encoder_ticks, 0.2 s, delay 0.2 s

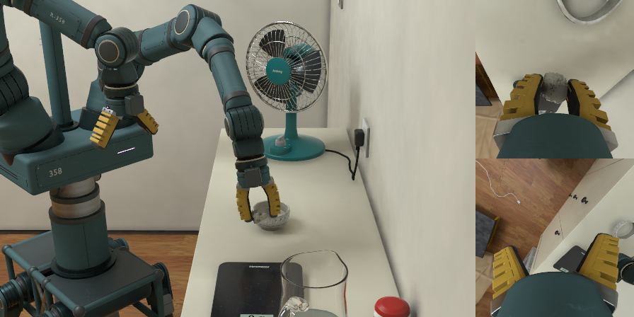R joints -4 28 13 100 -29 61 31, 539 -120 262, 0 0 -100, 0 100 0, 87. L joints -5 63 6 66 -37 42 -13, 737 75 95, 28 -4 -96, 65 74 16, 36. Torso joints 101. Camera 1635 -784 727, -69 62 -38, 67 74 -2
2008,2368,2192,3185,1717,2746,2402,87,1992,2765,2111,2793,1632,2529,1900,36,101

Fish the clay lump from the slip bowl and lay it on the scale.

2008,2368,2192,3185,1717,2746,2401,87,1961,2877,2125,2628,1684,2506,1996,27,101
